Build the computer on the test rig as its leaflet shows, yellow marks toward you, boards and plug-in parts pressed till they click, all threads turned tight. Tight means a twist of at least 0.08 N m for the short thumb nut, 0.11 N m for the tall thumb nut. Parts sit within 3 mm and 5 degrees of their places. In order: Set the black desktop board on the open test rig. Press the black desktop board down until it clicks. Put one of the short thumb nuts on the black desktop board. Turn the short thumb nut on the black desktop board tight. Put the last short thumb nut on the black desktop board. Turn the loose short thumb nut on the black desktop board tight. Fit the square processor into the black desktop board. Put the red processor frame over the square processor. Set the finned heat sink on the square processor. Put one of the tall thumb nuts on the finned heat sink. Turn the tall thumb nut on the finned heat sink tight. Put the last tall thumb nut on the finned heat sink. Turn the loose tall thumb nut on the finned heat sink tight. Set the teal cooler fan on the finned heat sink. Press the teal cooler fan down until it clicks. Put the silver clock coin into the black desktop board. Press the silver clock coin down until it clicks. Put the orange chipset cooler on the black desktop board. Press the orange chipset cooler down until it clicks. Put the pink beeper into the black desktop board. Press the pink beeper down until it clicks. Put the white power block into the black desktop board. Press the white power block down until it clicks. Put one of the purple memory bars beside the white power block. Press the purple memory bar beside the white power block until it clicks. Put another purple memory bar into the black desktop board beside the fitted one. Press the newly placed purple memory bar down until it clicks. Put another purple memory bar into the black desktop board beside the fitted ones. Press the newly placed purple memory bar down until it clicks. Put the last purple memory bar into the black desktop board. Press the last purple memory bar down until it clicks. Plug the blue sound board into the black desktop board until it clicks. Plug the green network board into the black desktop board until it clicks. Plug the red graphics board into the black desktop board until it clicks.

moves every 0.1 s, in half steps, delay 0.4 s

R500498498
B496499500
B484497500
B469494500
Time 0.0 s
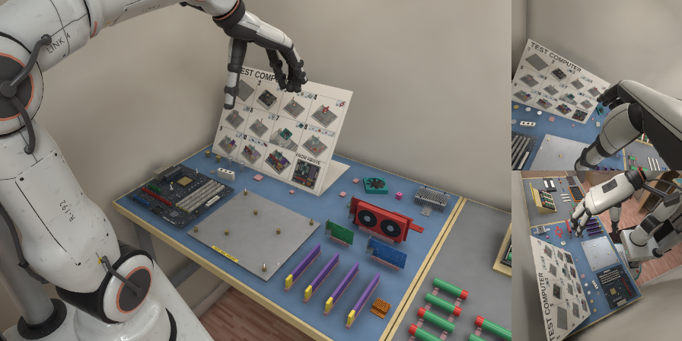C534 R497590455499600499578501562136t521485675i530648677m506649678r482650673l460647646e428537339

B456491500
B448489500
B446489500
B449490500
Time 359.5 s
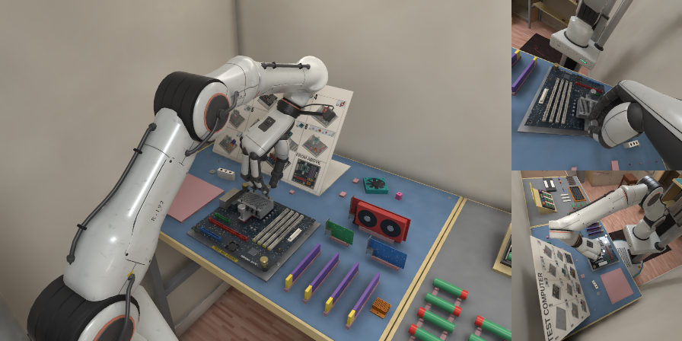C534 R500654453500600498410499456009t521550676i533580678m509581678r486561580l469560572e472568389

hold
R503500497502498500500t501512496i499495498m499492496
R503500497502494500500t500504499i500498499m500497499
R500500498502484500500t500499500i500501500m500501500
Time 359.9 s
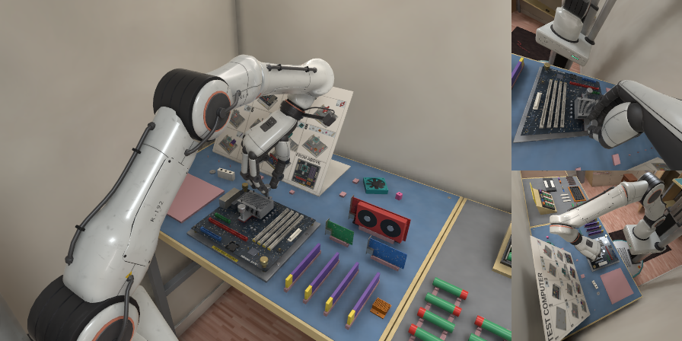C534 R500654453500600499407499463009t521550676i533580678m509581678r486561580l469560572e472567388

R500498498500472498500i500501500
R500498498500448498500t500498500i500502500m500502500
R500498498500424500500t500498500m500502500
R498496498498408500500i499501500
R498496500498400498500
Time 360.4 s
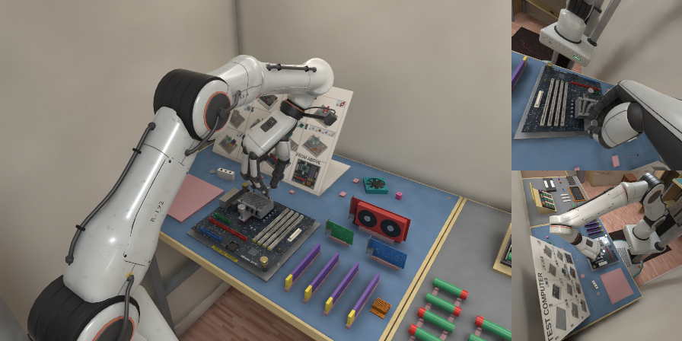C534 R500654453499600500411499455012t521549676i534582678m509582678r486561580l469560572e472568389

R498496500498396498500t500502500
R498496498498390498500
R498496498498386498500
R496496499498386498500
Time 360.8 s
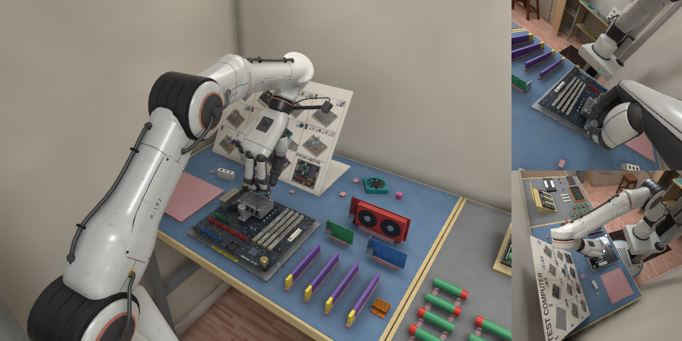C534 R500653453499600501443500418016t521547676i534583678m509584678r486561580l469560572e467569393

R496496499498386498500r501500500l499500500
R497496497498390498500
R497496497500394498500
R497496497502396498500t499501499r499500500l501500500
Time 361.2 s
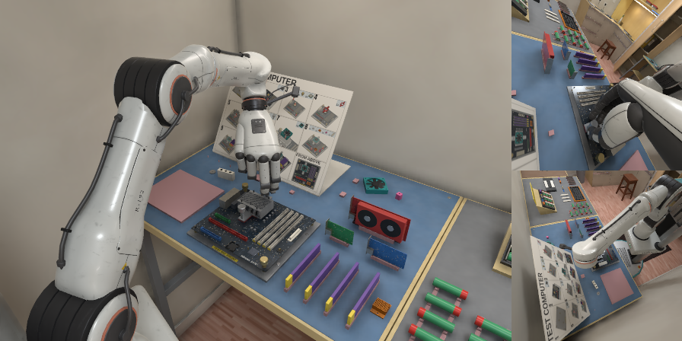C534 R500654453499600501532501405015t521548676i533584678m509584678r486561580l469560572e452557387

R497496495502402498500
R497498495502402498500
R499498496502406500500
R499498496502418500500t499502500
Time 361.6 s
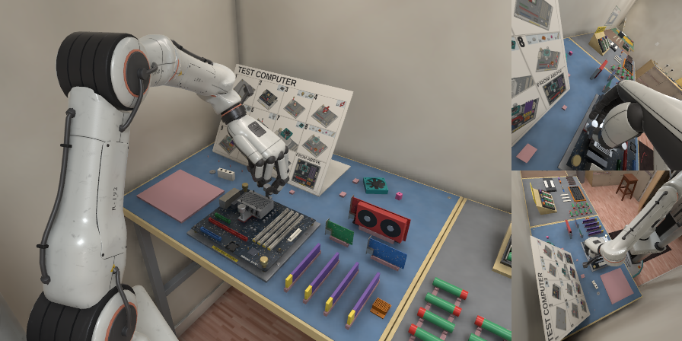C534 R500653453499600499591501459015t522548676i533584678m509584678r487561580l468560572e444544369

R499498496504430499500
R499498496504440499500
R501498496504466501500
hold
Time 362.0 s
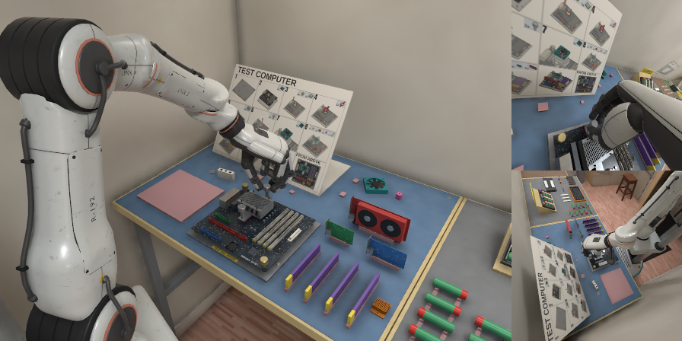C534 R500654453499600498596501529015t521548676i533584678m509584678r486561580l468560572e441538352

Rt500501500
R500498498502500500500
hold
hold
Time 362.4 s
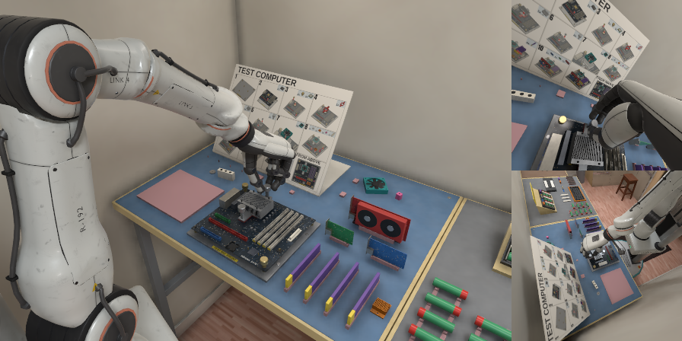C534 R500654452500600499580501560014t521549676i533584678m509584678r486561580l468560572e441537347

Rt501501499
hold
Rt501499500i501498500m500496499r500496514l502496513
R500498498500502500500t500497501i501496500m500494500
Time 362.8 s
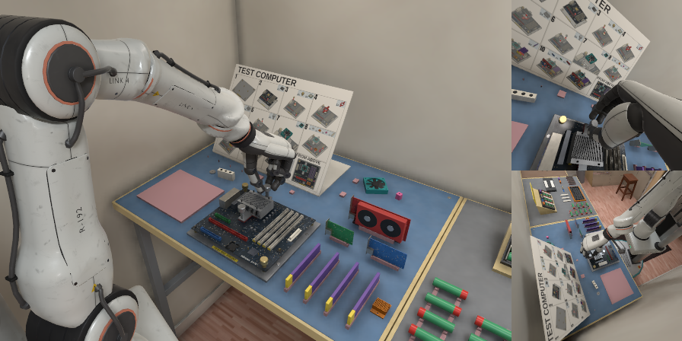C534 R500654452499600499580501560014t521548676i533584678m509584678r486561580l468560572e441537347

R500498498500504500500m500499500
R498498498500510500500i500495500
R498500498500522500500t500504499i499498499m500497498l501500500
R498500498500550500500t501511497i498496498m500492497r500501496l500500497
R498500498500574500500t502517495i498493497m499490496r500500496l501500496
R498498500498588500500t502516495i498492497m499490496r500500496
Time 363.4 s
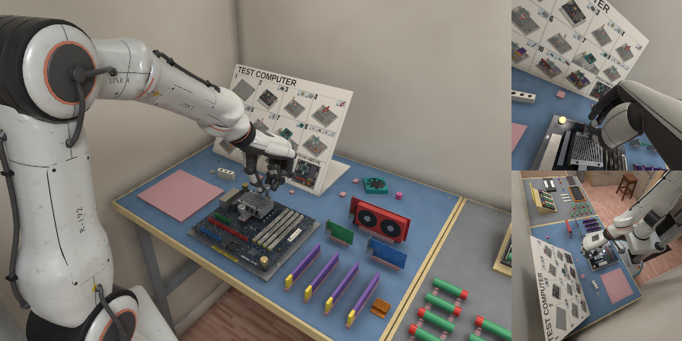C534 R500654453499600499581501559014t521546676i534581678m509582679r486557593l470556584e441537347

R500498500498594500500i498491497r500500496l501501496
R500500500498598500500r500500496
R500498500498600500500t501515495r500501496l501501497
R500498500498598502500i499492497r500501496l500501497
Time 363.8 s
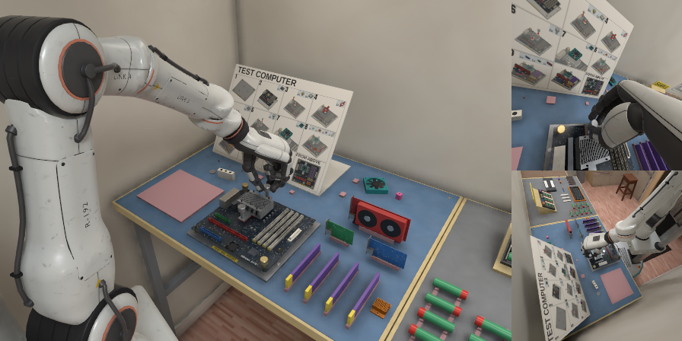C534 R500654452499600500598501520010t522550675i533581678m509581678r486557590l470556582e442540357

R500500500498598502500
R500500498498600502500r500501496l500501497
R502500498500600502500
R502500498500600502500r499501497l500501497
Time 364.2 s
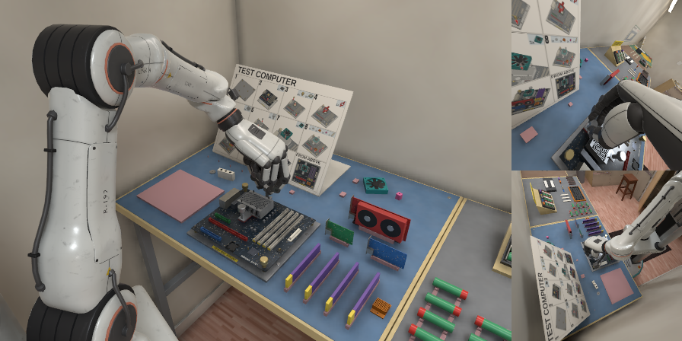C534 R500654453500600501585500448009t522550676i533580678m508580678r486558585l470557577e446548376

R502500498500600502500
R502500498502600502500r499502499
R503500497502600502500
R503500497502596502500
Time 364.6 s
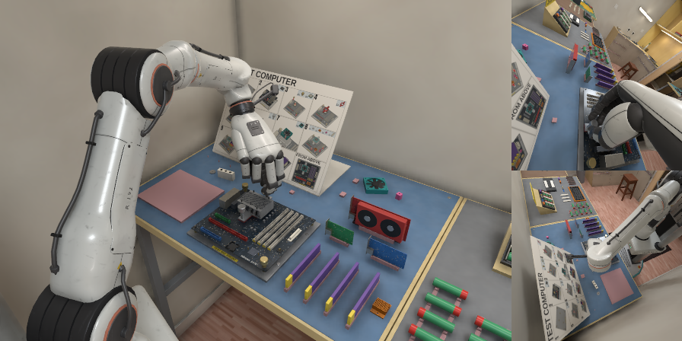C534 R500654453501600500527499404009t521549675i534580677m508580678r486559581l470558574e455562391

R503500497502592502500
R503500497504590501500
R503500497504586501500
R503500497504560501500
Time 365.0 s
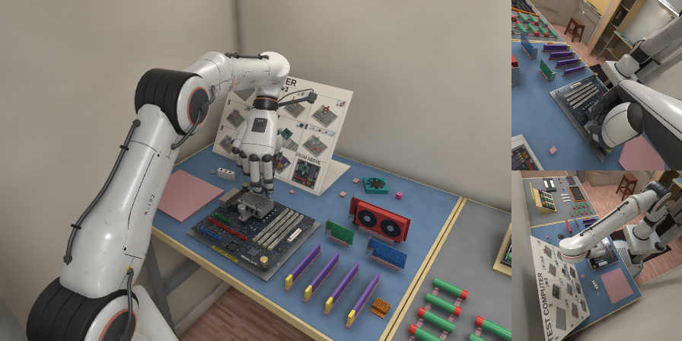C534 R500654453501600499453499412009t521550675i534580677m508580678r485560580l469559572e467570395

R503500497504526501500
hold
hold
hold
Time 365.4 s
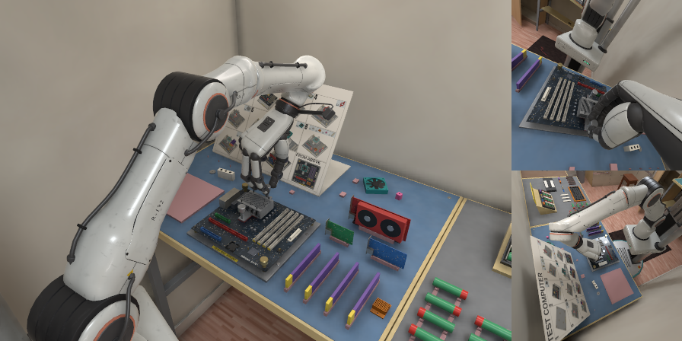C534 R500654453500600498410499457009t521550675i534580677m508580678r485560580l469559572e472568389

R502500498502496500500t500513497i498493498m500492497r500501499
R502500498502492500500t500506499i499497499m500496499
R500498498502484500500t500499500i500500499m499500500r500499500
R500498498502472498500i500501500m500501500r500499500
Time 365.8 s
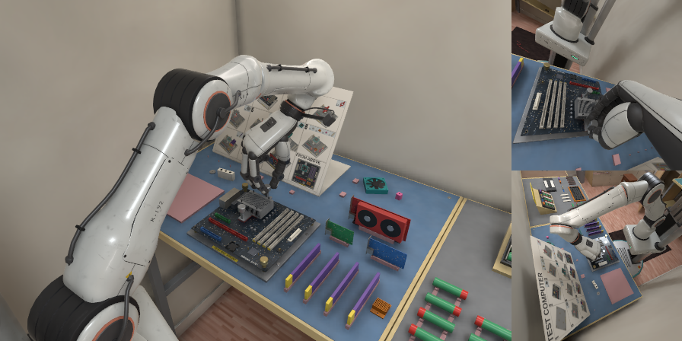C534 R500654453500600499407499463009t521550675i534580677m508580678r485560580l469559572e472567388

R500498498500448498500t500498500i500501500m500502500
R500496498500424500500t500499500i500501500
R500498500498408500500m500501499
R498496500498396498500
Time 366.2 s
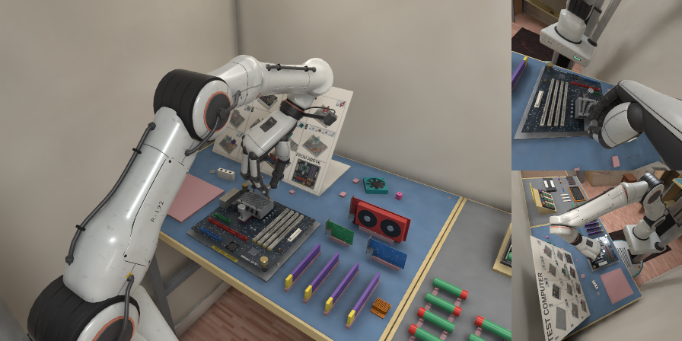C534 R500654453499600500411499455011t521548676i534581677m508581678r486560580l469559572e472568389

R496496499498390498500t500501500
R498496498498388498500t500502500
R498496498498386498500
R498496498498386498500
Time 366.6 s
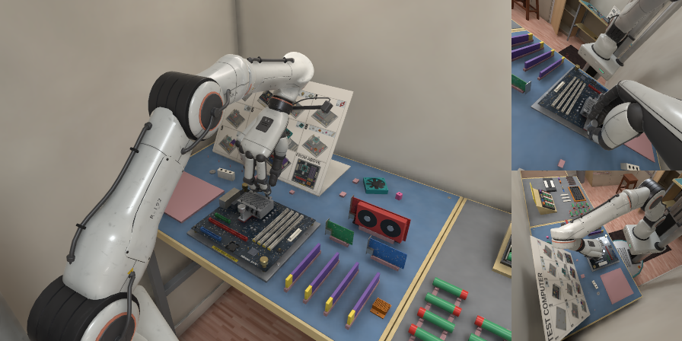C534 R500654453499600501451500413014t521547676i534583678m508583678r486560580l469559572e464569394

R498496498498386498500l499500500
R497496497498390498500t499502499
R497496497500392498500
R497496495502398498500
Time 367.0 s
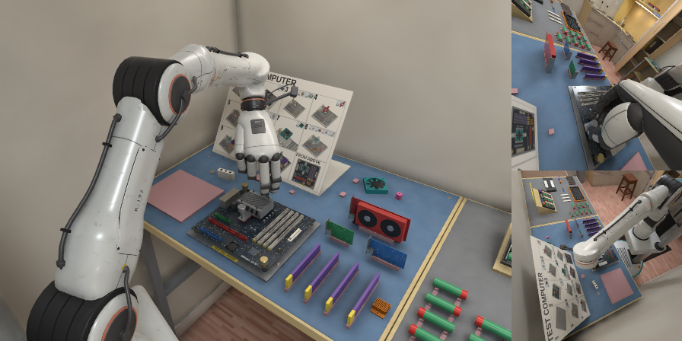C534 R500654453499600501534501406013t522548676i534583678m508583677r486560580l469559572e452557387

R497496495502400498500t499502499
R497498495502404498500t499503499
R499498496502408500500l501500500
R499498496502418500500m500499500
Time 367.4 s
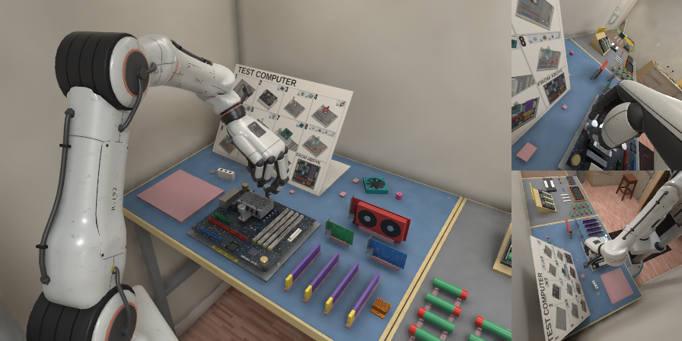C534 R500654453499600499592501461013t522548676i534583678m508583677r486560580l468559572e444544368

R499498496504430499500
R501498496504442499500
R501498496504468501500
hold
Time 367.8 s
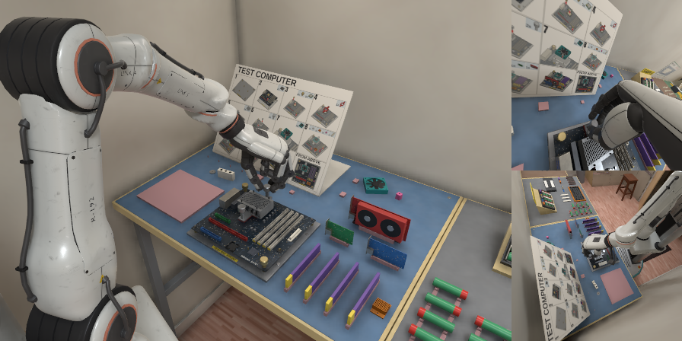C534 R499654453499600498595502530013t521549675i534583678m508583677r486560580l468559572e441538352

R500498498502500500500
hold
Rt501502500i499498499m501498499r500497514l502496512
Rt501510498i498494499m500494498r500498510l502497509
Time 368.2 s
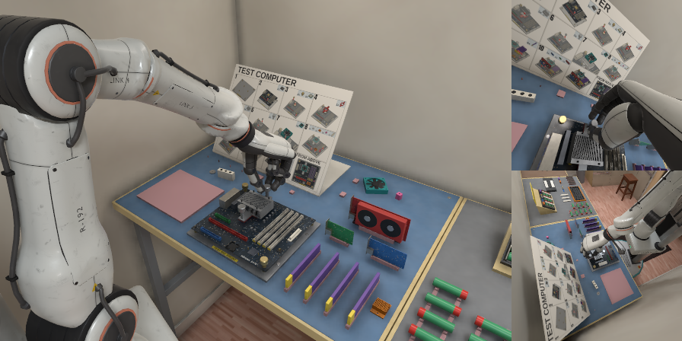C534 R499654452500600499580501560012t521549675i534583678m508583678r486560580l468559572e441537347

R500498498500504500500t502517495i498491497m500491496r500500503l501500503
R500498498500512500500t502518494r500500496l501501496
R500498498500526500500t502518494i499491497m500490496r500501496
R500498500500552500500t502519494i498491497r500501496l501501497
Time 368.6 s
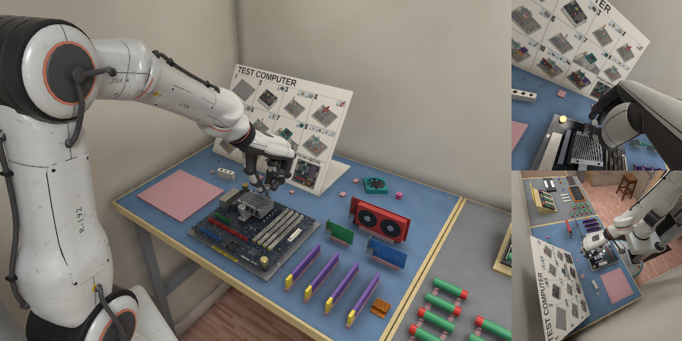C534 R499654452500600499580501560011t521550675i533582677m509582677r486557590l470555581e441537347

R500498500500576500500t502522492i498489496m499488495r500501496l500501497
R500500500500590500500t502526491i497488496m499487494r500501496l500501497
R500500500498594500500t503527490i497487495l500501497
R500500500498598500500r499502498
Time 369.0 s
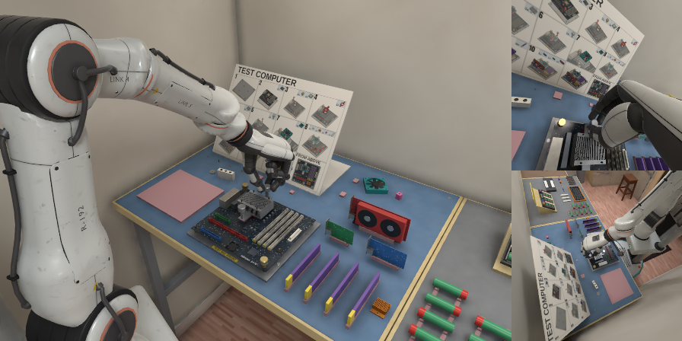C534 R500654452499600500591501541009t521551675i534581677m509581677r486558585l470557577e441538350

R502500500498600500500i498487495r499502498l500501499
R502500498498598502500
R502500498498598502500
R502500498498602502500
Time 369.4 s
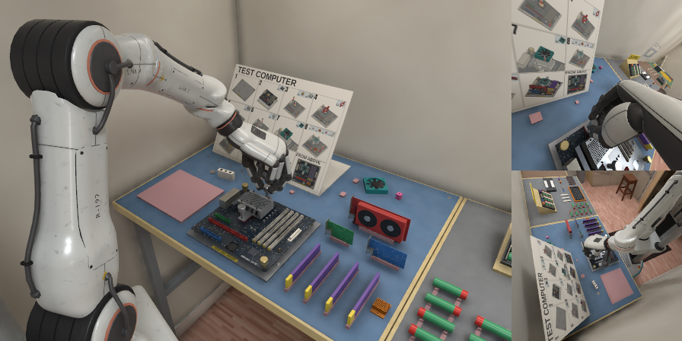C534 R499654453500600501596500472008t521551675i533581677m509581677r486559581l469559573e443543367

R503500497500600502500
R503500497500598502500
R503500497500600502500
R503500497502600502500
